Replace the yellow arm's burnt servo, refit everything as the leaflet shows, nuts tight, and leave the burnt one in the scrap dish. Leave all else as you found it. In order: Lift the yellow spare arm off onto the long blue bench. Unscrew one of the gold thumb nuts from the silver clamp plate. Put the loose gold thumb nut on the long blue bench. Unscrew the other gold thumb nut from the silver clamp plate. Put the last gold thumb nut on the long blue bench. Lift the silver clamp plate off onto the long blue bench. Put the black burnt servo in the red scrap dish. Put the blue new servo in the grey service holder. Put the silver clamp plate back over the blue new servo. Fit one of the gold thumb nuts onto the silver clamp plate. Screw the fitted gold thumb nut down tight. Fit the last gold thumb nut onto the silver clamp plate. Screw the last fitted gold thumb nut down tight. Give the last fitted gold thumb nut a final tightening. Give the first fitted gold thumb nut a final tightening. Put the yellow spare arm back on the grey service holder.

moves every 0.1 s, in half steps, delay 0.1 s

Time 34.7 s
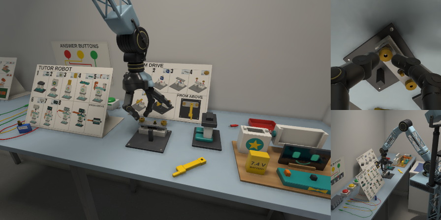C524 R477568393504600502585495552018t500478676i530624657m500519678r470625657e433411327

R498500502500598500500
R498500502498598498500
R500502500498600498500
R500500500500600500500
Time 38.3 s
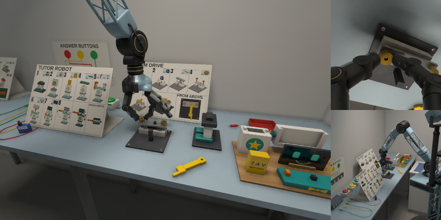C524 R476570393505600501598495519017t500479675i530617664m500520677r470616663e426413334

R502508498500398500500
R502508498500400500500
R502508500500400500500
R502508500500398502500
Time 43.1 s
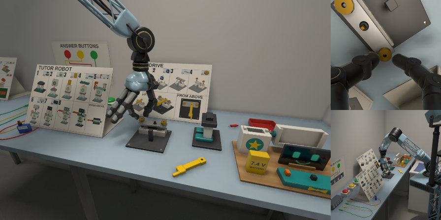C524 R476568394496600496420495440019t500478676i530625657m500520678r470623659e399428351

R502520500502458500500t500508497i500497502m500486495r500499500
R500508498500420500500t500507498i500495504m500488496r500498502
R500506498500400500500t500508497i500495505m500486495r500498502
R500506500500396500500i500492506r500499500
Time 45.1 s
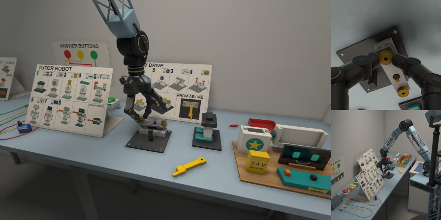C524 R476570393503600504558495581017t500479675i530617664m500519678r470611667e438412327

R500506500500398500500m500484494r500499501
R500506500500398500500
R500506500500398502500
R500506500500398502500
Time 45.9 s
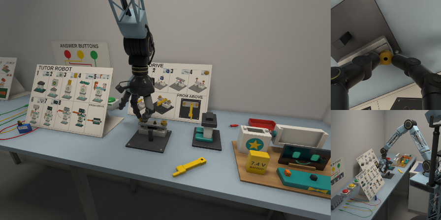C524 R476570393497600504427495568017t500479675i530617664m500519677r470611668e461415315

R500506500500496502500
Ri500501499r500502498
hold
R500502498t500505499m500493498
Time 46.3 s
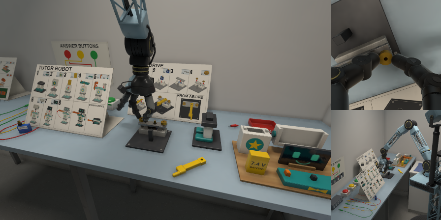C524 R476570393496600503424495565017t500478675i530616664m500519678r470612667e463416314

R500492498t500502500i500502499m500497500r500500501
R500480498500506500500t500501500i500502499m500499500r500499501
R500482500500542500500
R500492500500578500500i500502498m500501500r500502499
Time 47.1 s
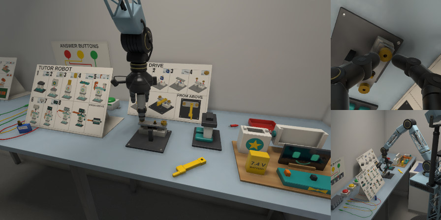C524 R476567393499600506490494599018t500478675i530620661m500520678r470619661e453412317

R500500502498600500500i500504496
R498500502500600498500t500499500i500504496
R498500500500598498500i500505496
R498500500500598500500i500503497
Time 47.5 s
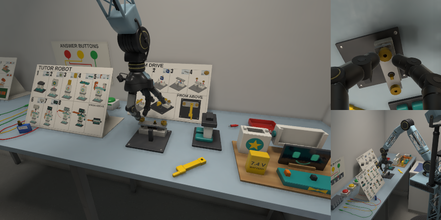C524 R476567393503600505561495579019t500478675i530621660m500520678r470624657e441410323

R500500500498600500500i500503497
R500500500498600500500
R500500502500598498500
R500500500500598498500
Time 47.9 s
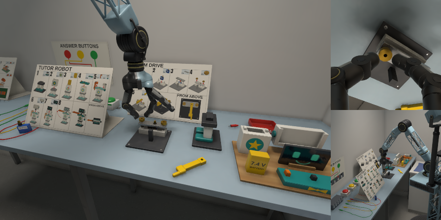C524 R476567393504600501596495526019t500477675i530624657m500520678r470624657e430411329

R500500500500600500500r500501500
R498502502498600500500
R500502502498602500500
R500500502500604500500
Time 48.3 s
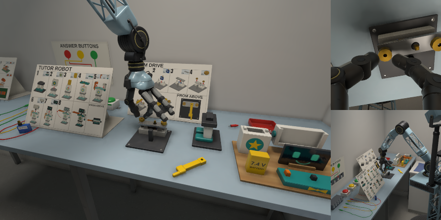C524 R476567393504600497584495445019t500477675i530625657m500520678r470625657e420414336

R500500498500604500500
R502500498498604500500
R500502500498604500500
R500502502500604500500
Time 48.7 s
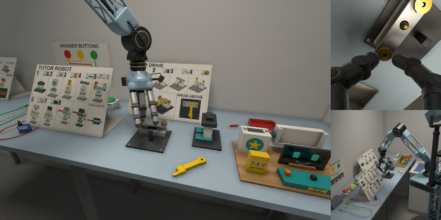C524 R476567393501600495530495405019t500477675i530625657m500520678r470624658e411419342

R502500500500604500500
R502500500500602500500
R500502500498600500500
R500500498498594500500
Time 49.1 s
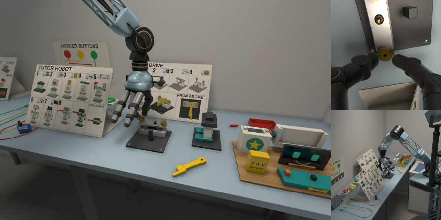C524 R477567394497600496446495416019t500477675i530625657m500520678r470624658e404424348

R502500498500558500500
R500500498500520500500
R502500498
hold
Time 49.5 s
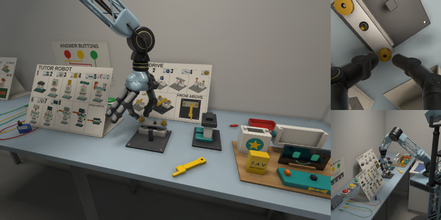C524 R477567393496600497420495440019t500477675i530625657m500520678r470624658e400427350

Rt500501500m500499500
R502502500t500499500m500500501
R502506500t500507498i500497502m500489496r500499501e493510507
R500516500t500500501i500501500m500499500r500501499e488520515
R498522500500494500500t500501500i500501499m500498500e490520517
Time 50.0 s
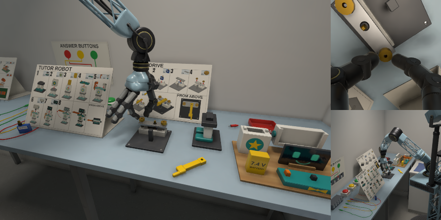C524 R477568394496600497420495440015t500478675i530624658m500517677r470624658e400428351

R500516500500458500500t500502499i500499502m500496499r500499500e505504505
R500514500500420500500i500496504r500498501e521490491
R500514500500402500500i500494505r500499501e528482484
R500514500502398500500i500496503r500501499e531480482
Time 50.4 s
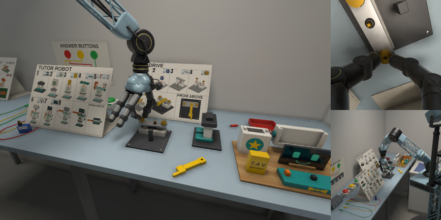C524 R477569393497600495441494419011t500480675i530623659m500514675r470619662e400428351

R500514502502396500500i500498502e533478480
R500514502500396500500t500502500i500498501e535478478
R500514500500394498500r500499501
R500514500502394500500i500499500r500497502
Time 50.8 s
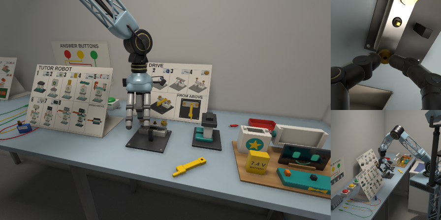C524 R477569393500600494512494401011t500480675i530618662m500514675r470620661e407423347

R500514500502394500500i500501500r500498501
R500514500500394500500
R498514500500394500500
R498514500500396502500i500502498m500497501r500500501
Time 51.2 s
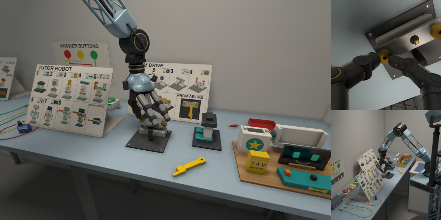C524 R477569393505600496579494438011t500480675i530619662m500514675r470617663e415417340

R498514500500398502500
R498514500500398502500
R498514500502398502500r500501499
R498514500502398502500
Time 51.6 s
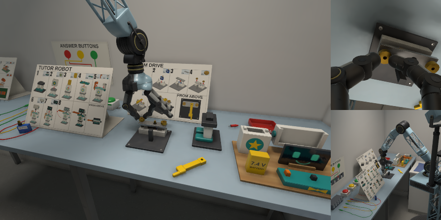C524 R477569393506600500599494509011t500480675i530617664m500514675r470618663e425413334

R498514498500398502500
R498514498500398500500i500504497r500499500
R498514498500400502500
R498514498498400502500
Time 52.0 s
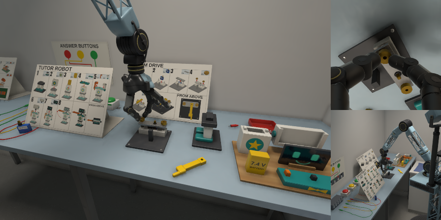C524 R477569393504600504566494575011t500480675i530617664m500514675r470618662e436411327

R500514500498398502500
R500514498500398502500r500500501
R500514498500398502500
R500514498498398502500
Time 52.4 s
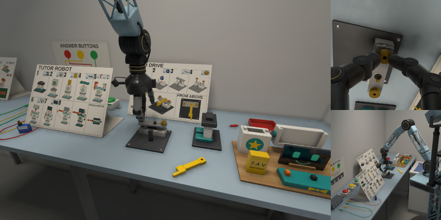C524 R477569394500600506498494600011t500480675i530619662m500514675r470618662e448412321

R500514498498398500500r500502499
R500514498498404500500
R500514498498436502500
hold
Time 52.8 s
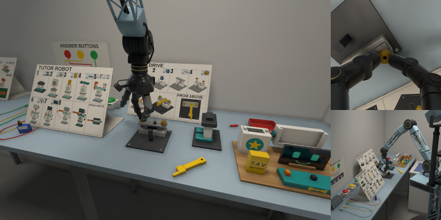C524 R476569394497600504432495573011t500480675i530620662m500514675r470618663e459414316

R500514498500496500500
hold
hold
R500496498r500501499
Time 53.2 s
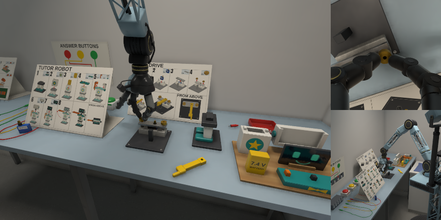C524 R476569394496600504424494565011t500480675i530620662m500514675r470619662e461415315

R500482498498506500500t500501500m500499500
R500482500500540500500t500499500m500500499r500501500
R500490500500578500500t500498500m500502499
R500498500500596500500t500494501i500503498m500508502r500504496
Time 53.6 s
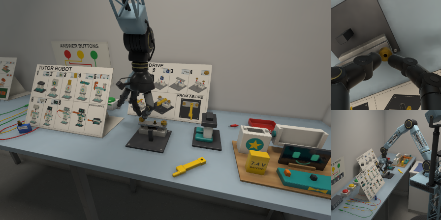C524 R477567393496600504432495574009t500481675i530620662m500513675r470618663e459413314

R498500500500598500500t500490501i500504497m500512502r500505496
R498498500500598500500i500504496m500511502r500505496
R498498500500598500500r500503497
R500500500500598500500i500503497m500504501
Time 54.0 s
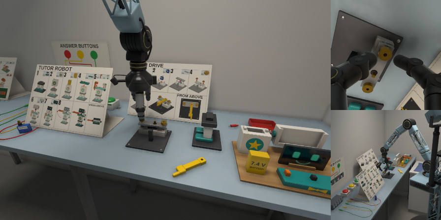C524 R476566393500600505498495600028t500473676i530622659m500524677r470623658e448410319

R500502500500598500500r500502498
R498502502498598500500r500503497
R498500502498598500500i500505496r500503497
R500500502500598498500r500505496
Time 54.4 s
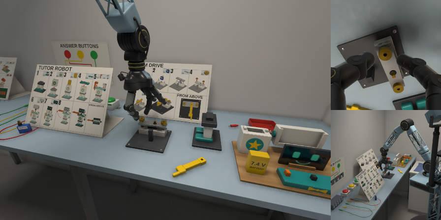C524 R476566393503600504566495575034t500470676i530622660m500527678r470621660e437410325

R500500500500598498500i500502498r500505496
R498500500500598500500
R498500500500598500500
R500500500498598500500
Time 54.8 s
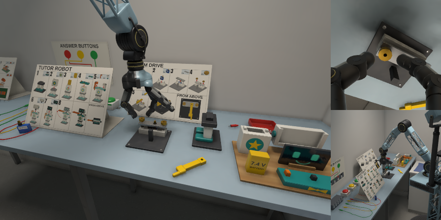C524 R476566393505600501599495511034t500470676i530625657m500528678r470624658e426411331

R500502500498600500500
R500502502500602500500
R500500502500602498500
R500500500498602500500
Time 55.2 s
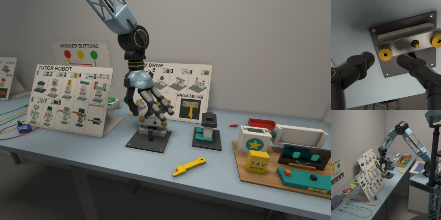C524 R476566393504600497585495448034t500470676i530625657m500528678r470625657e417415337

R500502500498602500500
R502502500500604500500
R502500500500604500500
R500500500500602500500
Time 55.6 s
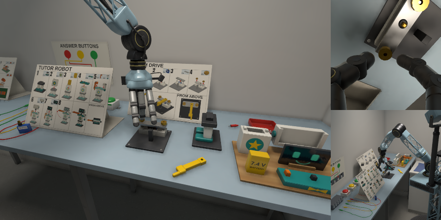C524 R476566393501600495515495401034t500470676i530625657m500528678r470625657e408420344

R502500500500602500500
R500506498500586498500
R502520498504546497500
R502528498507514495500
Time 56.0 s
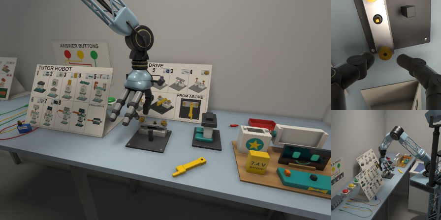C524 R476567394498600496445496416034t500470676i530625657m500528678r470625657e402425348

R502520498
R498510500
hold
R500502500
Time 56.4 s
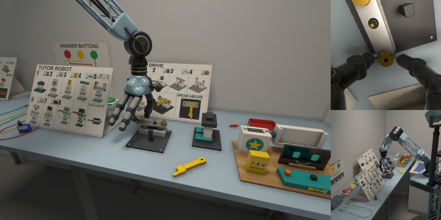C524 R477571393500600499440499420034t500470676i530625657m500528678r470625657e402426349

hold
hold
Rt500503500m500497500
Rt500506500m500495500
Rt500505500m500495500
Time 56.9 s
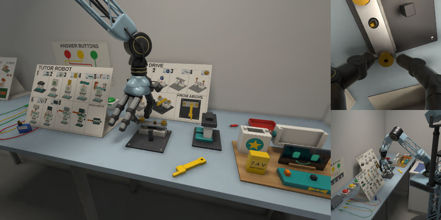C524 R477571393500600499440499420032t500471676i530625657m500526678r470625657e402426350

Rt500505500m500495500
Rt500505500m500495500
Rt500505500m500495500
Rt500503499i500499501m500494498r500498501
Rt500507497i500494505m500488495r500495504
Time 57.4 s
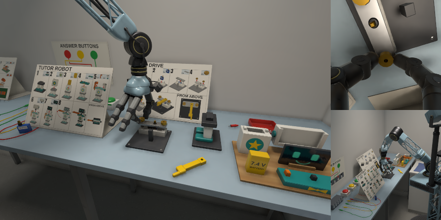C524 R477571394500600499440499420021t500477676i530625657m500521679r470625657e402426349

Rt500511495i500493506m500482492r500493506
Ri500492506r500492506
Rt500512496i500492506m500482493r500492506
Rt500511496i500492506r500492506
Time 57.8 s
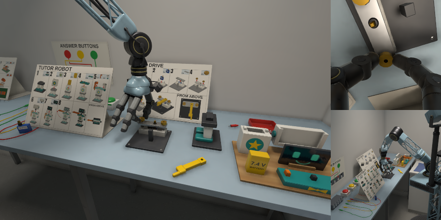C524 R477571393500600499440499420018t500478675i530616664m500520678r470616664e402426350

Ri500492505r500492505
Ri500492505r500492505
Ri500492505r500492505
Ri500492505r500492505
